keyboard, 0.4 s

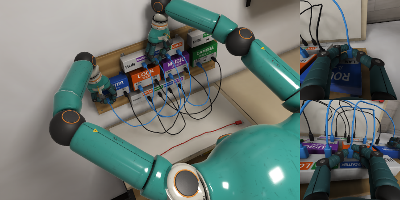R -38 629 845, -15 99 -4, -82 -14 -56, 6, tips 0 -12 144, 12 11 146, -12 13 147. L -258 741 742, 10 98 16, -96 14 -25, 7, tips 0 12 144, 12 -11 146, -12 -12 146. Base. Camera 980, -8 71 70, 99 11 0

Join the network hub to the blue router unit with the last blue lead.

R> r1 s2 x6 thumb 0 -2 2 index 0 1 1 middle 0 1 0 L> d2 f1 s3 e1 x7
